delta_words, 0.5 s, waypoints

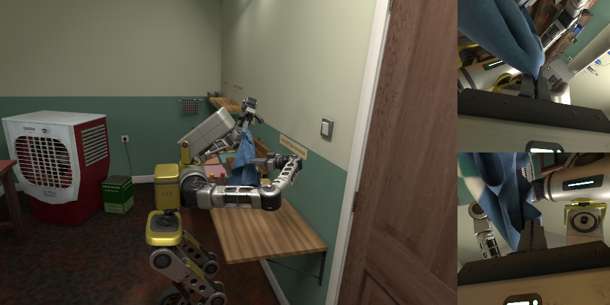R 136 460 1295, -87 14 48, -47 9 -88, 3. L 82 325 1346, -20 57 -80, 28 -74 -61, 4. Base. Camera 1570, 1 31 95, 100 -3 0

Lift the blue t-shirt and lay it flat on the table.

R right 30 up 22 near 17 tipaway 10 cw 7 tipright 12 close 3 L left 2 down 10 away 2 tipaway 0 close 4 B500500500
